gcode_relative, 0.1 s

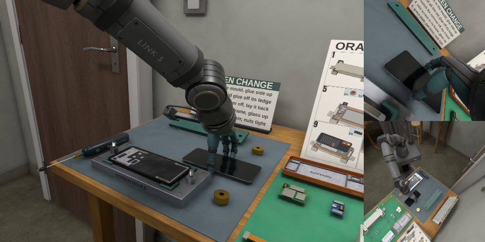R 589 -103 12, 0 0 -100, 92 38 0, 72, tips 12 -3 105, 18 80 106, 3 83 105. Base. Camera 240 -469 286, 52 78 -34, 83 -55 2

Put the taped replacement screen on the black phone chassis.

G91 G1 X0.0 Y0.0 Z0.0 A0.0 B0.0 C0.0 S53.8
M100 (middle) 0.0 -1.3 -0.2
